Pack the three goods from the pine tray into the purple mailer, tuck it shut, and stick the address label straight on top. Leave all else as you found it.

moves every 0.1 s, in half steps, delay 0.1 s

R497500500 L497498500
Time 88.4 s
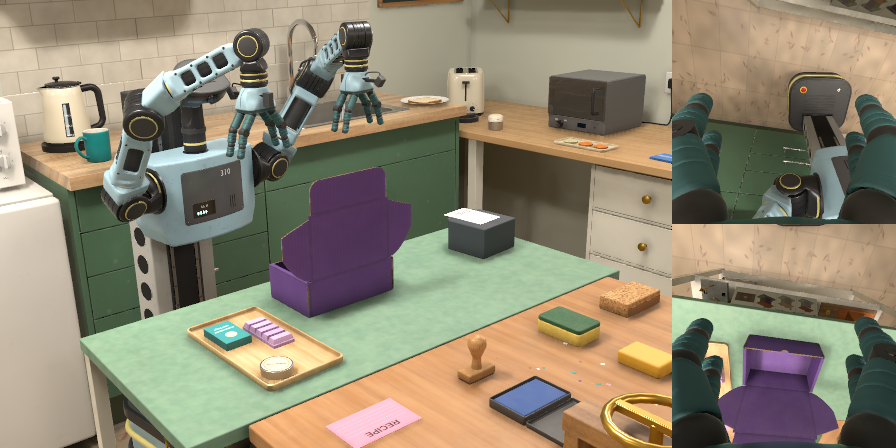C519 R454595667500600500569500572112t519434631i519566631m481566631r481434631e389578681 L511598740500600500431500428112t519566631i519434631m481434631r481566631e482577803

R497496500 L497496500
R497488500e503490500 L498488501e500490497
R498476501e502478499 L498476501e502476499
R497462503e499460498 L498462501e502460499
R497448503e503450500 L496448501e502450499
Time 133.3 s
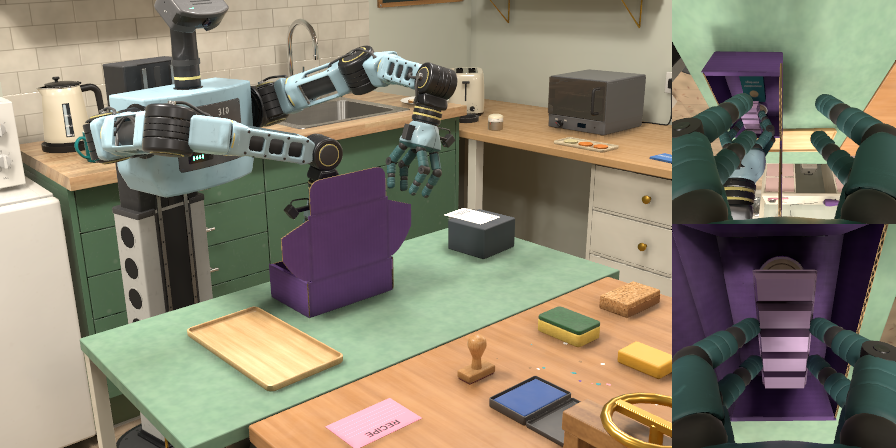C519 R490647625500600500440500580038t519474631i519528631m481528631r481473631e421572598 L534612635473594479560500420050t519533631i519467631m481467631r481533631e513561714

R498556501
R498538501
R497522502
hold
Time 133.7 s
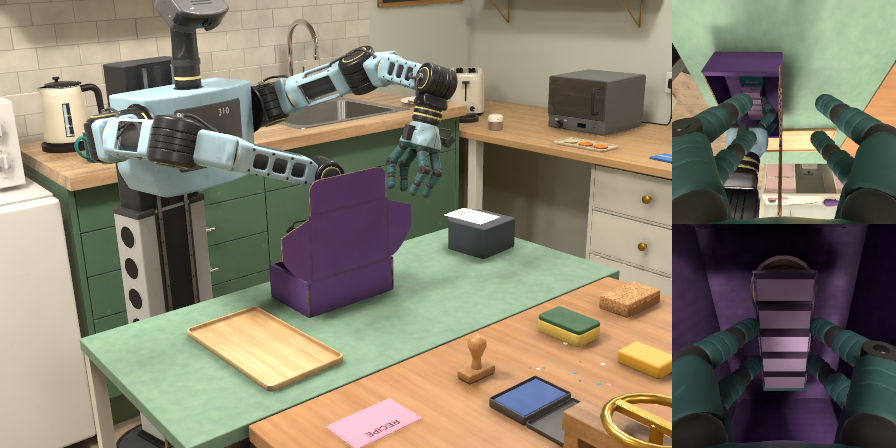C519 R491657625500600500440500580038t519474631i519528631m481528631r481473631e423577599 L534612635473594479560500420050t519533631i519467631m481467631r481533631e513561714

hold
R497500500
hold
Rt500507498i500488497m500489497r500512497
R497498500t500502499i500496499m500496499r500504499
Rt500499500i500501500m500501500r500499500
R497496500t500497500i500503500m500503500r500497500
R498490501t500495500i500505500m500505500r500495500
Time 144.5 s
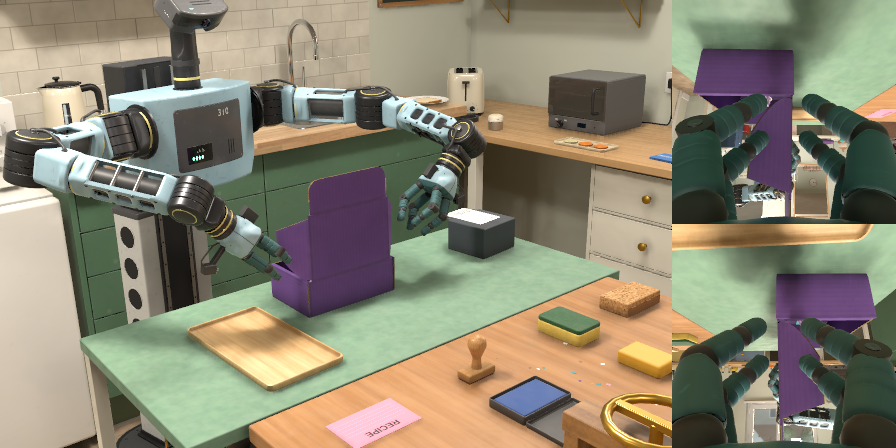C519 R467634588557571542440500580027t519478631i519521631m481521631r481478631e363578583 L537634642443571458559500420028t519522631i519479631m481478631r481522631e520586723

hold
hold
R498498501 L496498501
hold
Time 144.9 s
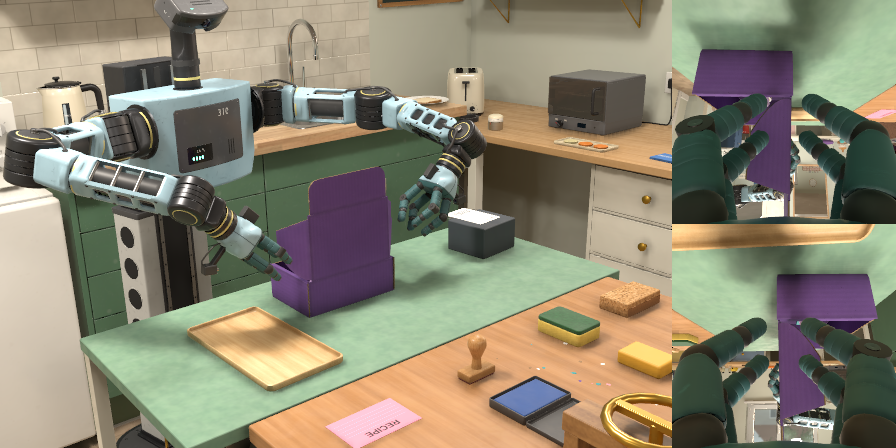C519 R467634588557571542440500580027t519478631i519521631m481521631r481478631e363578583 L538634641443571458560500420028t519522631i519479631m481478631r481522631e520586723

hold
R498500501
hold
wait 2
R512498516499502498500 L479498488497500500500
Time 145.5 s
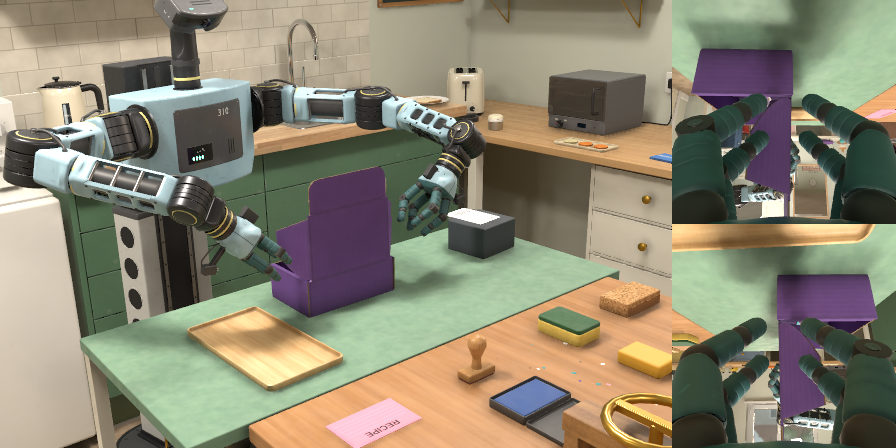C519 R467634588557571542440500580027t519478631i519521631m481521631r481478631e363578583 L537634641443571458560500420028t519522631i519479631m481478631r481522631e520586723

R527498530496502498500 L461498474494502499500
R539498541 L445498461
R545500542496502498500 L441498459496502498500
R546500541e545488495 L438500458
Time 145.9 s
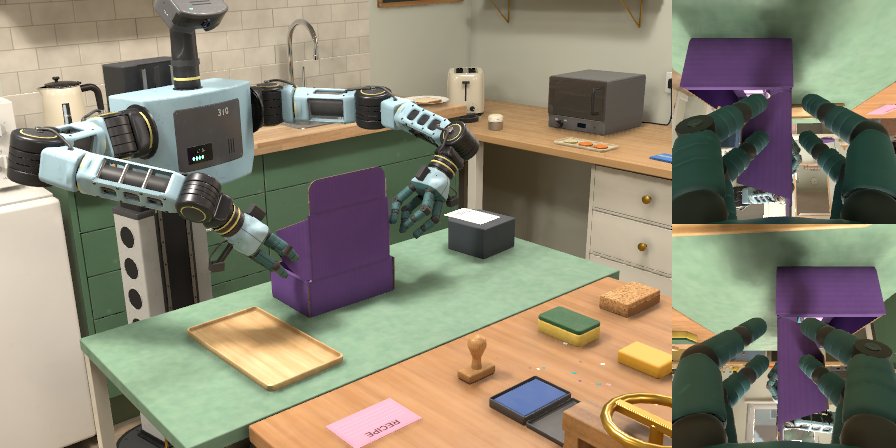C519 R471634592557571541441502581027t519478631i519521631m481521631r481478631e365578583 L532634637443570457559498419028t519522631i519479631m481479631r481522631e520586723

R548500539e551486496 L438498458
R548498539e552484497 L438498458
R548498539m500501501 L441498459
R548498539 L455500471
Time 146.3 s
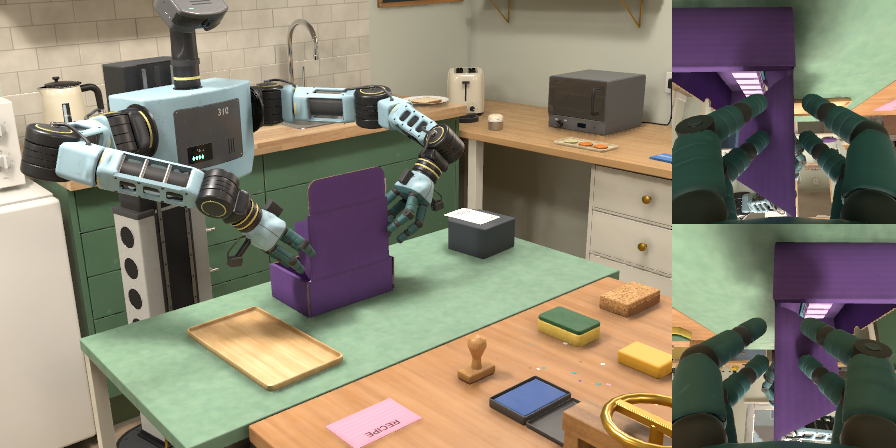C519 R479635598558571540441502581027t519478631i519521631m481521630r481478631e372576582 L523634630444571457558498419028t519522631i519479631m481479631r481522631e519585722

R546498536
R534498527
Lt500499500
hold
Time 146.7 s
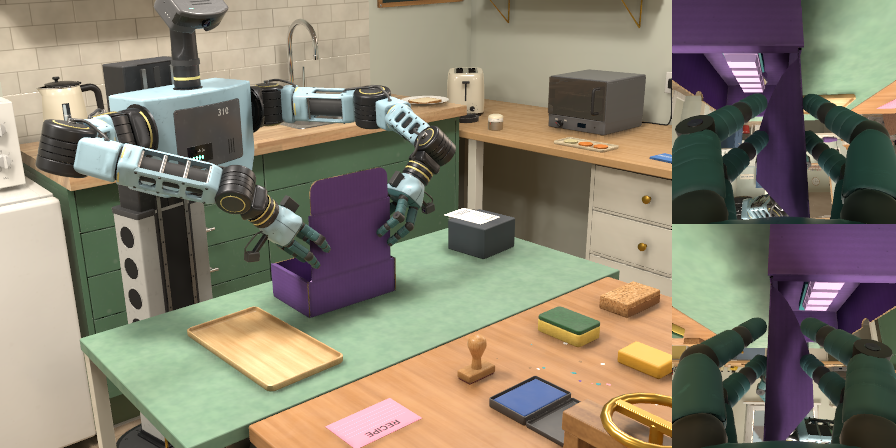C519 R485634603558571540441502581027t519478631i519521631m481523632r481478631e379574582 L519634627444571457559498419028t519522631i519479631m481478631r481522631e519585721

hold
Rm500499500 Lr500498499
hold
Rm500498499
Rt500506499i500495500r500505500 Li500504500r500499500
Rt500506500 Lr500500501
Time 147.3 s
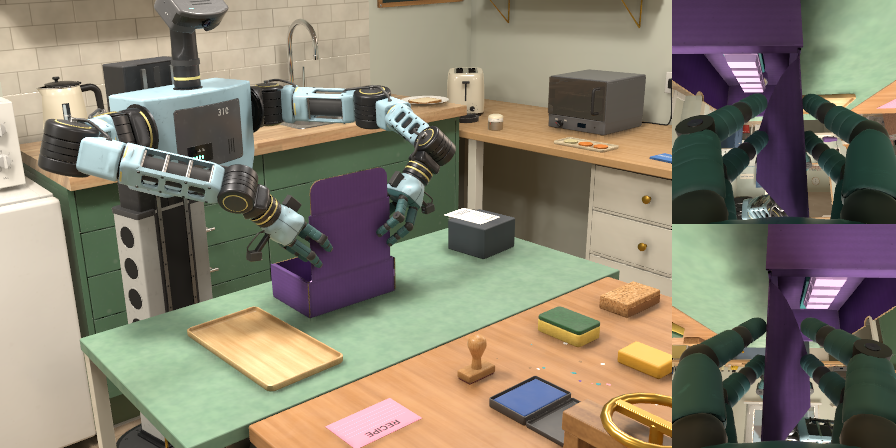C519 R486634603558571540441502581027t519478631i519521631m481523632r481478631e380574582 L518634627444570457559498419027t519522631i519479631m481478631r481522631e519585721

Rt500501500m500499500r500499500 Li500504500
Ri500495500m500499500r500498500 L498498501i500504500
Rm500499500 Li500504500r500500499
Ri500496500 Li500504500
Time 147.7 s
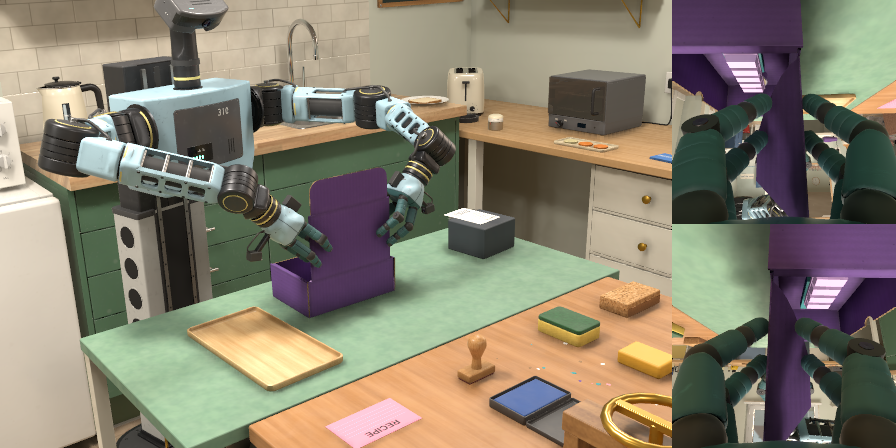C519 R486634603558571540441503581019t519481631i519516631m481523631r481479631e380574582 L518634627444571457559498419023t519522631i519483631m481478631r481523632e519585721

Ri500495500 Li500504500
Li500504500
Ri500495500 Li500504500
Ri500495500 Li500504500
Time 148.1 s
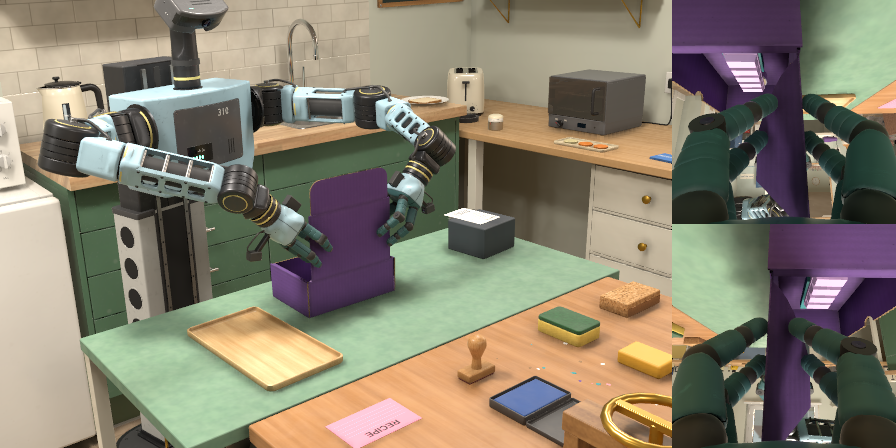C519 R486634603558571540441503581015t519480631i519511631m481523631r481478631e380574582 L518634627444571457559498419018t519522631i519488631m481478631r481523631e519585721

Ri500495500 Li500504500
Rt500502499i500499499m500498499r500502499 Li500504500
Rt500507498i500493496m500490497r500510497 Li500504500
Rt500509497i500491495m500486496r500513496 Lt500497499i500503499m500504499r500497499
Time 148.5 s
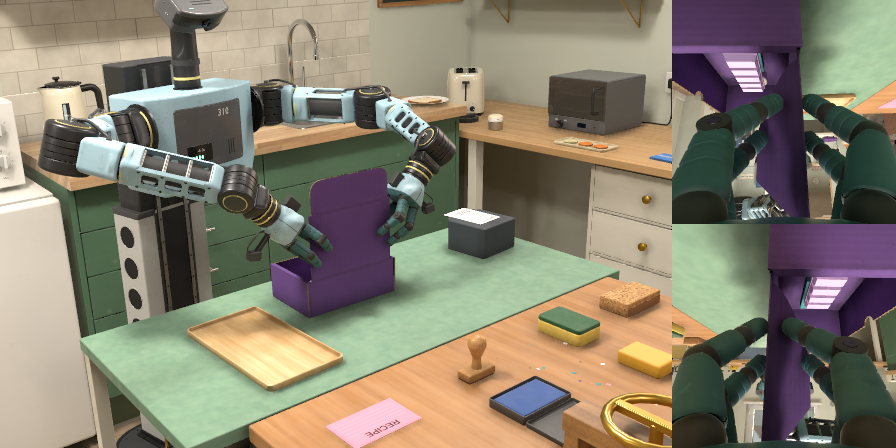C519 R486634603558571540441502581010t519480631i519506631m481523631r481479631e380574582 L518634627444571457559498419014t519522631i519492631m481478631r481523631e519585721

Rt500509497i500489495m500485496r500514496 Lt500492498i500508496m500511497r500490498
Rt500509497i500487493m500488496r500514495 Lt500490497i500510494m500514495r500487496
Rt500509497i500484491r500514495 Lt500491497i500511494m500516495r500487496
Rt500509496i500482489m500494497r500514494 Lt500492497i500510494m500514495r500488496
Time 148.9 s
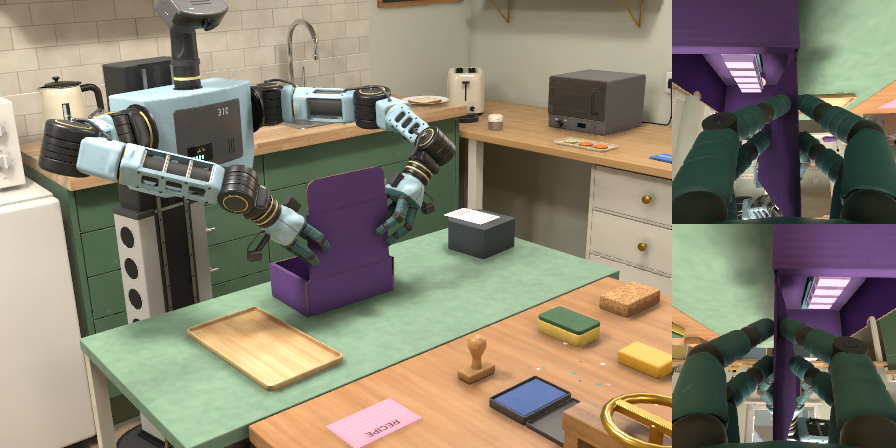C519 R486634603558571540441502581001t519487629i519504629m481511628r481487629e380574582 L518634627444570457559498419002t519517630i519498628m481483630r481517629e519585721

Rt500509496i500479487m500494498r500514494 Lt500492497i500512494m500510497r500489496
Rt500510496i500478486m500493497r500514493 Lt500491497i500514492m500508497r500488495
Lt500490496i500517489m500507497r500487494
Li500518488m500507497r500486494
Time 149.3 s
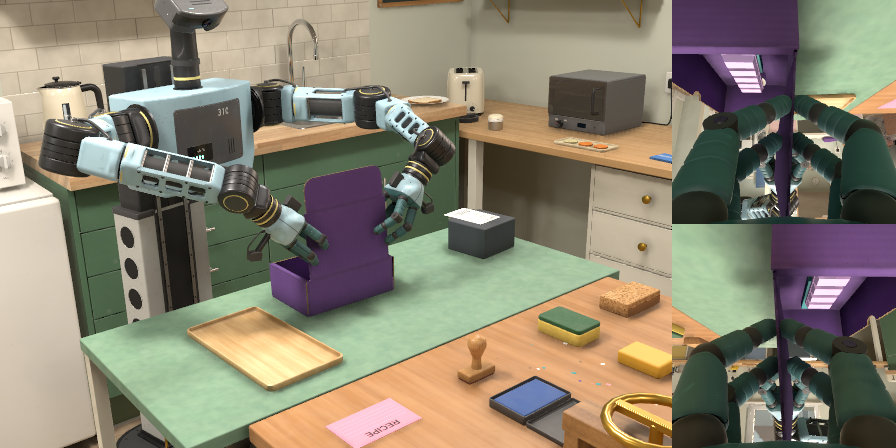C519 R486634603558571540442502581000t519488629i519503629m481509627r481490628e380574582 L518634627444571457559498419000t519514629i519499628m481492627r481512628e519585721

Rt500507497i500483490m500494498r500510495 Lt500493497i500514491m500505498r500490495
Rt500502499i500494497m500498499r500503498 Lt500498499i500505497m500502499r500497498
Rt500499500i500501500m500501500r500499500 L501498504t500501500i500499500m500499500r500501500
R497498500t500497500i500503500m500503500r500497500 Lt500503500i500497500m500497500r500503500
R496498501t500495500i500505500m500505500r500496500 Lt500505500i500495500m500495500r500505500
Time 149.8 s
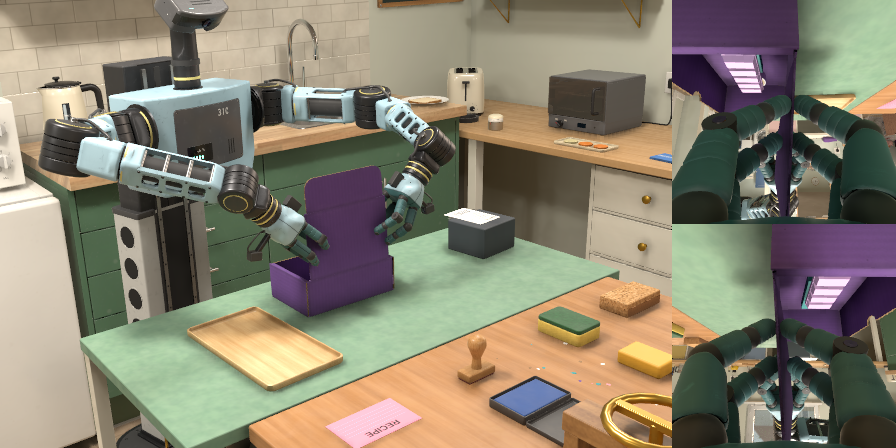C519 R486634603558571540441502581002t519487629i519505629m481510628r481488629e380574582 L518634627444571457559498419001t519515629i519498628m481491628r481514629e519585721

Rt500491501i500517501m500511502r500491501 Lt500507501i500482502m500491502r500508501
Rt500491502m500513503r500490502 Lt500507502m500489503r500508502
Rt500496502m500513503r500490502 Lt500502501i500487502m500489503r500508502
Rt500499501m500510502r500496501 Lt500500501m500491503r500504502
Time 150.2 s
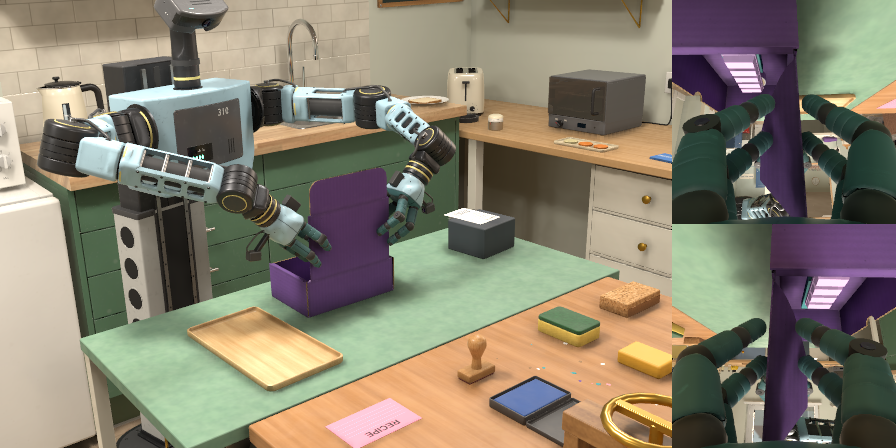C519 R486634603558571540441503581026t519477631i519519630m481523630r481478630e380574582 L519634627444571457559498419024t519523631i519483630m481481630r481522630e519585721

R497500500m500507501r500500501 L500500503i500497501m500493502r500499501
R492500496r500502500 L505500507
R474500484m500501501 L525500521m500498500
R455498468m500499501 L548496537i500499500m500501500
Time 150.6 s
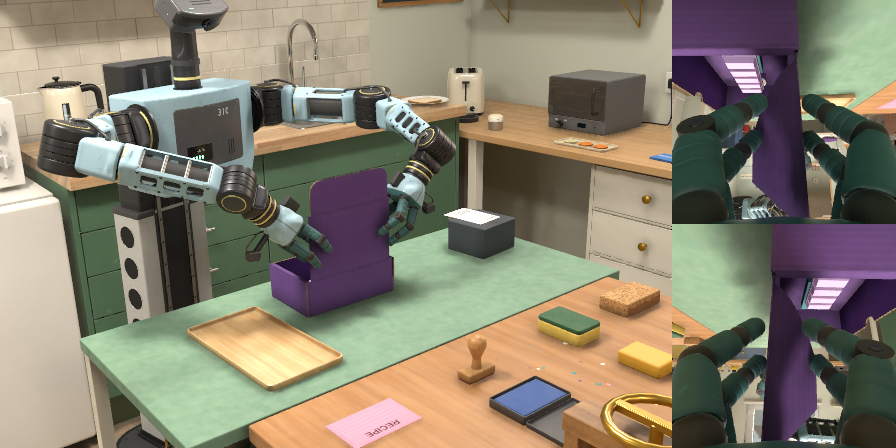C519 R485634603558571540441503581029t519477631i519522631m481531632r481476631e379574582 L519634627444571457559498419027t519522631i519479631m481472632r481523631e519585721

R443500455i500501501m500497500 L563484546502498496500m500503500
R444502442m500495500 L564464548506498491500m500504500e503476510
R471510425m500495499 L543426533510498480500m500504499e500442507
R506518409497500500500m500494499 L520388515516498471500m500504499
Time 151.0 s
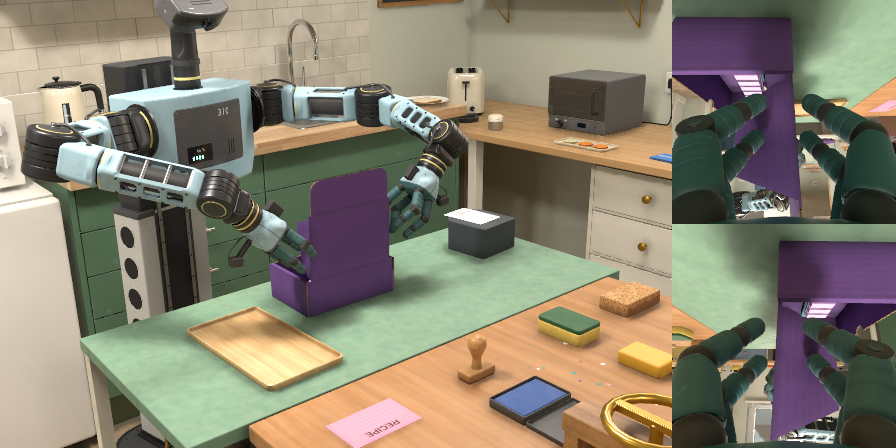C519 R477635595558571540442503581030t519477631i519523631m481528632r481477631e372576582 L528632634446572458559497419028t519522631i519478631m481475632r481522631e520584723

R547530407494500499500 L503360498520498463500
R576540424493500500500 L492348489523498459500
R596548463492502499500 L475348479523498456500
R609550508490502500500 L456356465523498456500
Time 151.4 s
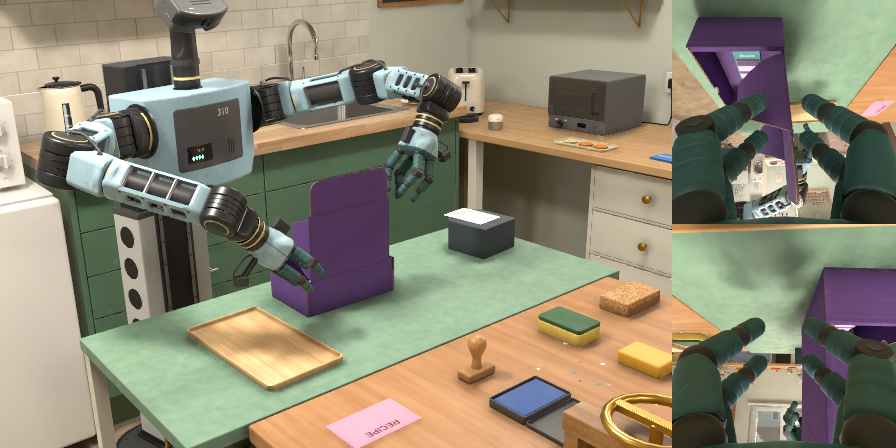C519 R484639581558571539441504581030t519477631i519523631m481524631r481477631e378579581 L530611634461585465559494420028t519522631i519478631m481478631r481522631e518570723

R612552543 L428378448525496455500
R613552562492504499500 L406404434525496455500
R609556570492504499500e610520537 L385440422523496454500
R602558574492504499500 L376470416523498456500
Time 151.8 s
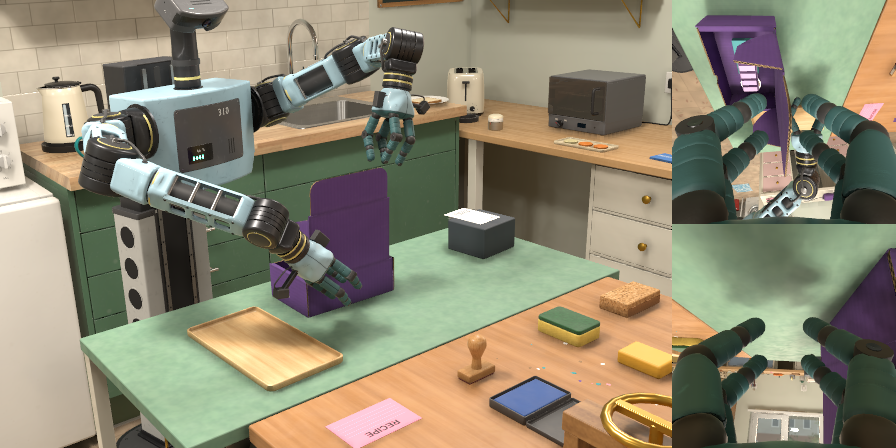C519 R501648586558573536441507581030t519477631i519523631m481523631r481477631e396584584 L520593626484596477559490420028t519522631i519478631m481478631r481522631e509555713

R580558573492502499500 L382490422519498462500
R556554568 L399500435516498467500
R532538551 L431502456
R515522531
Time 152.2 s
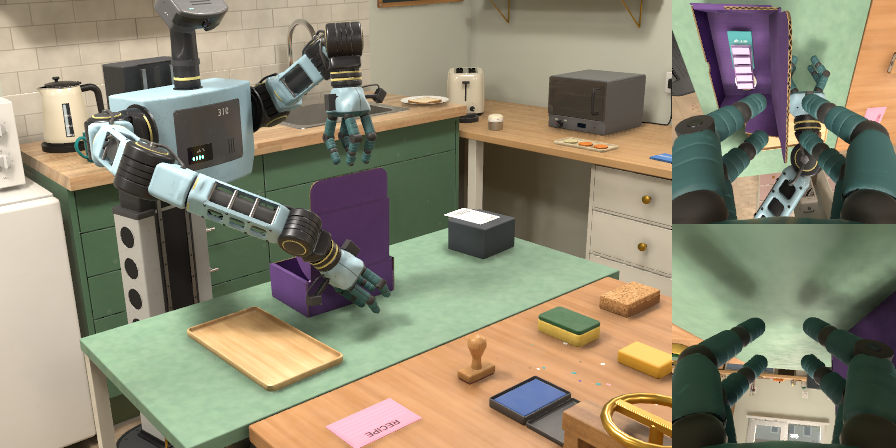C519 R513657596558574534442509581030t519477631i519523631m481523631r481477631e410587589 L503591614504599487558487419028t519522631i519478631m481478631r481522631e495550698

hold
hold
L501500504500500500500
L498500504
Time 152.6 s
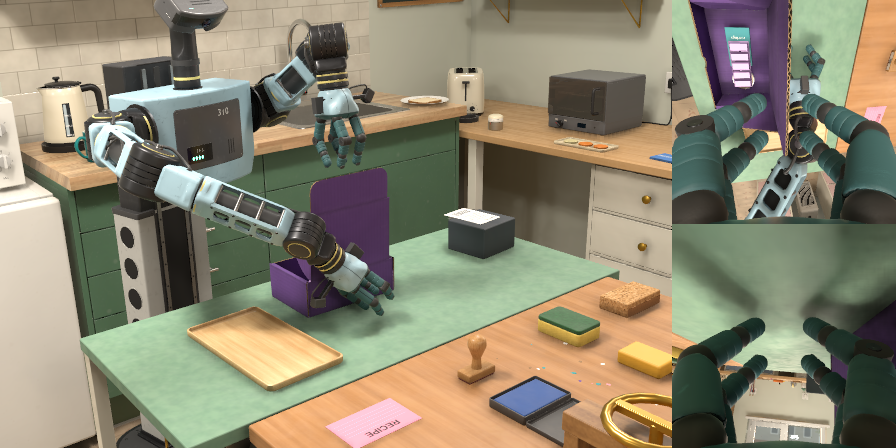C519 R515659599559574533442510581030t519477631i519523631m481523631r481477631e412588591 L500591612508599488557486419028t519522631i519478631m481478631r481522631e490550694

hold
hold
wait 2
R498498504 L502498506
hold
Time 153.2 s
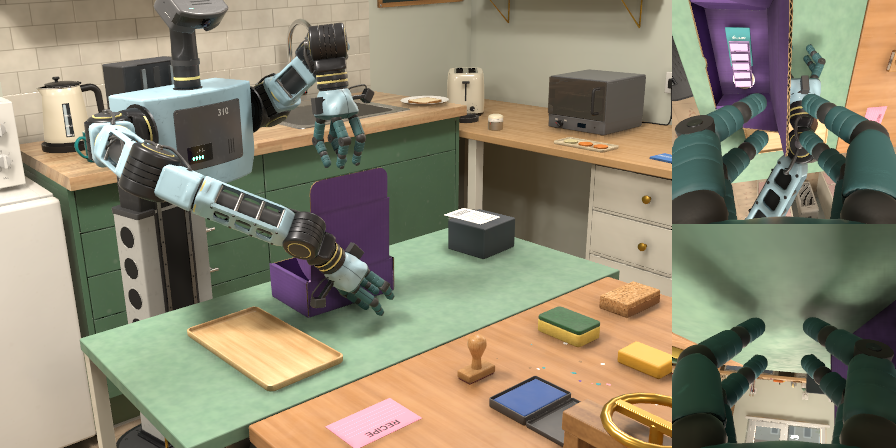C519 R515659599559574533442510581030t519477631i519523631m481523631r481477631e412588591 L500591612508599489557486419028t519522631i519478631m481478631r481522631e490550694

hold
hold
R500498503 L498500504
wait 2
R496498508 L501514502503500500500t500495500i500505500m500505500r500494500
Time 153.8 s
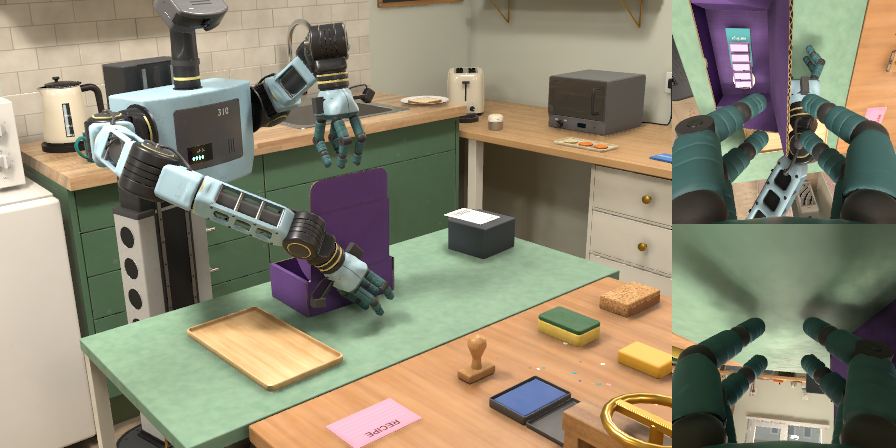C519 R515659599559574533442510581030t519477631i519523631m481523631r481477631e412588591 L500591612508599489557486419028t519522631i519478631m481478631r481522631e490549694

R494498512 L503530498505500504500
R492498516499502498500 L507544495508500504500t500495500i500505500m500505500r500494500
R492498516 L505546494508500504500t500495500i500505500m500505500r500494500
R492498513 L503534498505500504500t500495500i500505500m500505500r500494500
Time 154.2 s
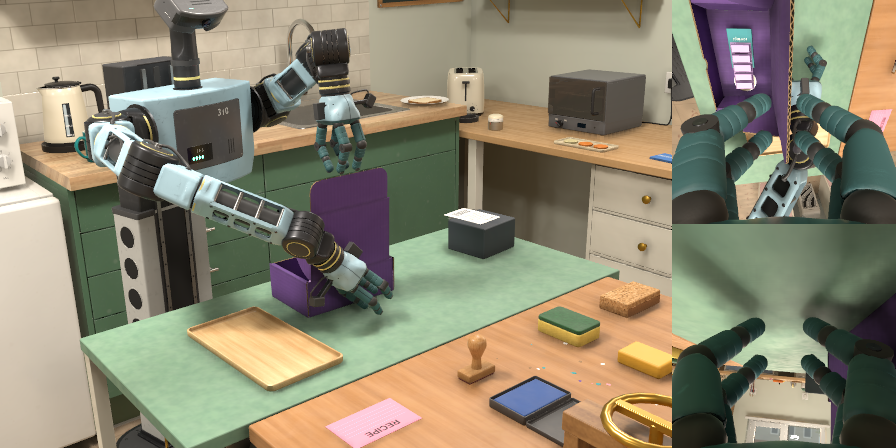C519 R514659600559574533442510581030t519477631i519523631m481523631r481477631e412588590 L501594611506599491558489419019t519517631i519482631m481482631r481517631e490552692

Lt500495500i500505500m500505500r500494500
L500506503t500495500i500505500m500505500r500494500
Lt500495500i500505500m500505500r500494500
Lt500495500i500505500m500505500r500494500
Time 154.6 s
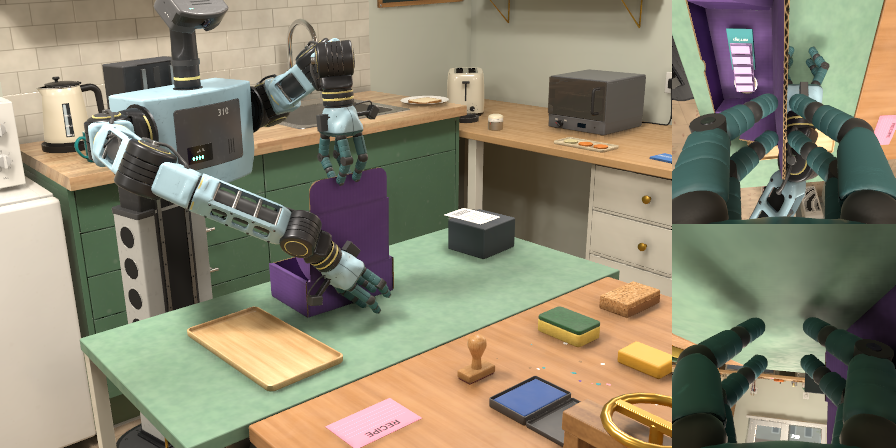C519 R513659601560574532443511582030t519477631i519523631m481523631r481477631e411587590 L501599611505600493558492419007t519511631i519488631m481488631r481510631e490554690

L498500504499500498500t500495500i500505500m500505500
L497500510489500491500t500497498i500505498m500505498r500494497
L492500516476500483500t500491495i500515492m500515492r500484491e534452562
L487500524465500476500t500484490i500524485m500525485r500475484e542438586
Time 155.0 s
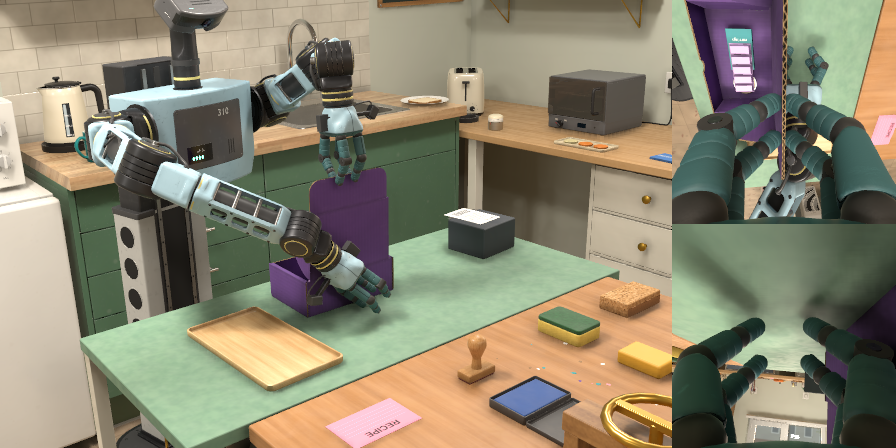C519 R513659601560573532443511581030t519477631i519523631m481523631r481477631e411587590 L501599610506600492558490419000t519507632i519491632m481491632r481507632e490554691

L483500527460500472500t500482490i500526483m500527483r500472482
L481500531459500470500i500525484m500526484
L478504531457502471500t500483491i500525485
L476506532459502473500m500525485
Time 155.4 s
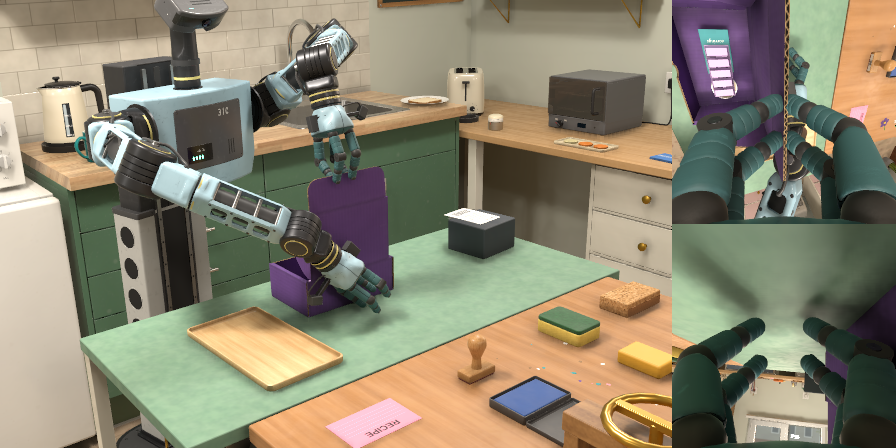C519 R513659601560574532443511581030t519477631i519523631m481523631r481477631e411587590 L500599613520594473555466423000t519506630i519493630m481493630r481506631e496544705

L474510533460502472500
L474514536460500472500
L472520537460500472500
L474528539461500474500
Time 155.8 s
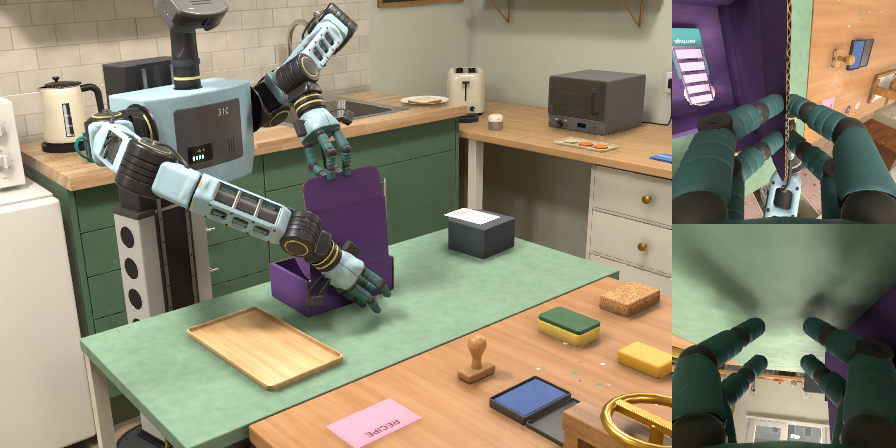C519 R513659601560574532443511581030t519477631i519523631m481523631r481477631e411587590 L497600617534581453547442434000t519507631i519493630m481493630r481506631e496536716

L474536539464502474500
Rm500501500 L474546536467502474500t500482490i500523486m500523486e473482497
L477556534469500478500e482498478
L481566526474500481500i500524485m500524485e494514460
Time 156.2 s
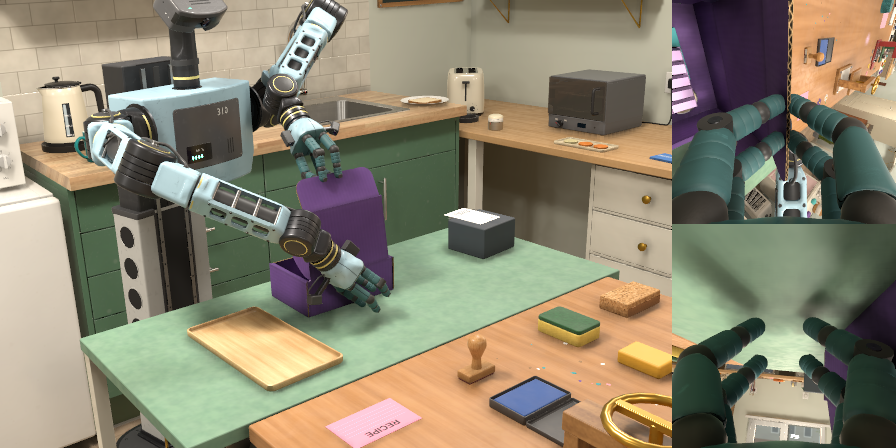C519 R513659602560573532443511581030t519477631i519523631m481521631r481477631e411587590 L493603623545564437537423448000t519507631i519494629m481494630r481507631e491530720

Rm500503500 L487570519477500485500e504528448
L491572511482500488500e511536440
L495570506486500490500t500485492i500526484m500527483r500474484e513542439
L497552502e509534454
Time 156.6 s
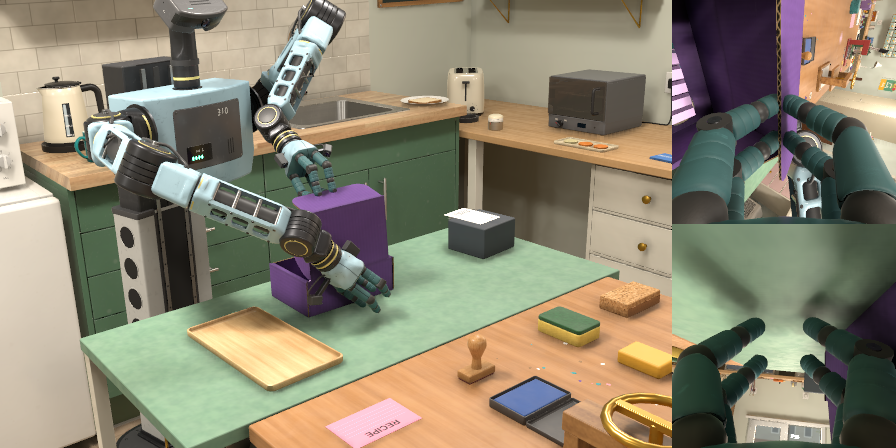C519 R513659602560574532443511581030t519477631i519523631m481523631r481477631e411587590 L490613627550550429529413459000t519505629i519492631m481492631r481505630e490533714

R500500503 L498532501
Lt500486493i500529481m500529481r500476485
hold
hold
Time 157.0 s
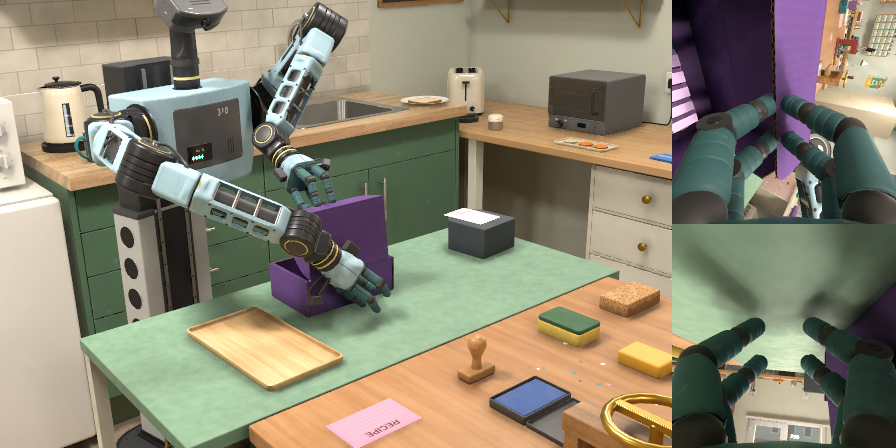C519 R513659602560574532443511581030t519477631i519523631m481523631r481477631e411587590 L490617627552544427526410464000t519505629i519490632m481490632r481505630e491536709

hold
L505488497517500510500t500493497i500516492m500517492r500487494
L507466495527500517500t500499500i500499500m500499500r500500501
L509440491537500525500t500502500i500498500m500498500r500502500
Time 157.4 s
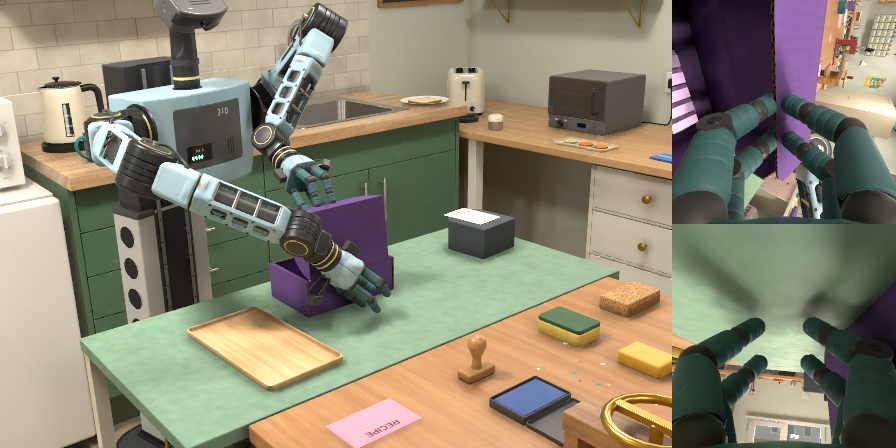C519 R513659602560573532443511581030t519477631i519523631m481523631r481477631e411587590 L490618627552545427526411463000t519505629i519490632m481490632r481506630e491536709

L507426493540500528500t500505500i500496499m500496499r500504500
L504414492541500530500t500513501i500490499m500489499r500512500e506478557
Rm500499500 L505414489541500532500t500525502i500479499m500479499r500527500
L511424477542500534500t500523501i500479499m500479499r500527500
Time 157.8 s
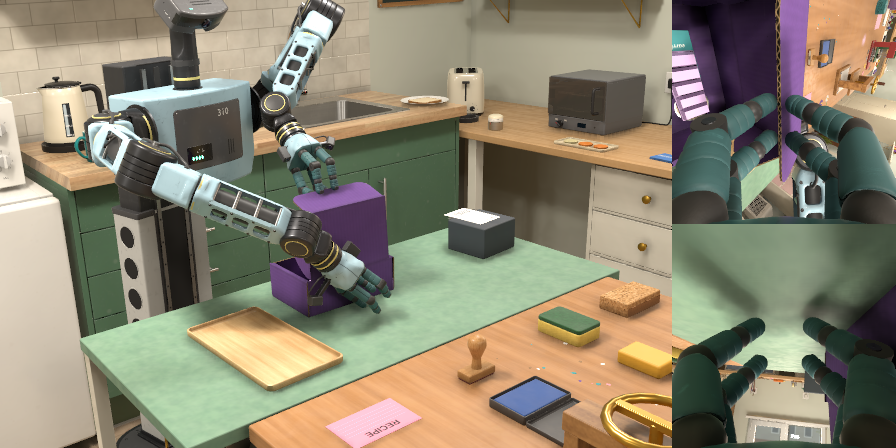C519 R513659602560574532443511581030t519477631i519523631m481524631r481477631e411587590 L491608626545565439537424447010t519511629i519485632m481485632r481511630e490530719

L522438465543500533500t500516501i500486499m500486499r500518500
L531450453543502533500r500507500
L536462447543502533500
R498498501 L536478444543502533500
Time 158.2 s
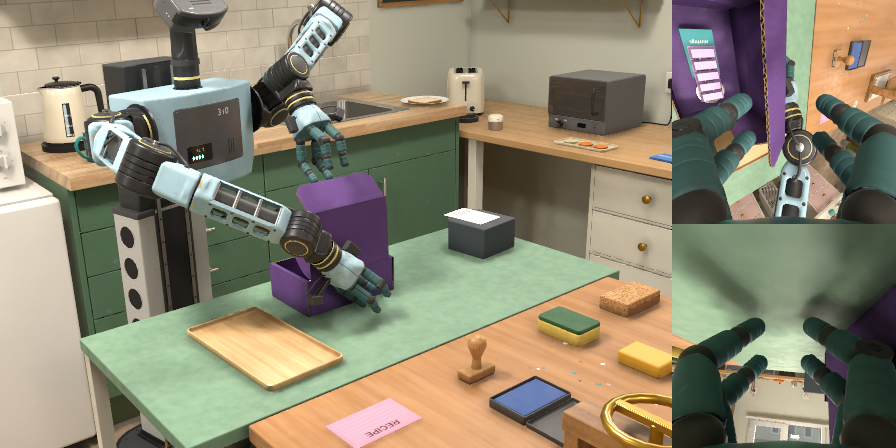C519 R514659602560574532443511581030t519477631i519523631m481523631r481477631e411587590 L494598622532584456549446432052t519534631i519466631m481466631r481535630e494533718

L536496447542502531500
L536516450541502530500
L532528455537500528500
L522526469527500520500
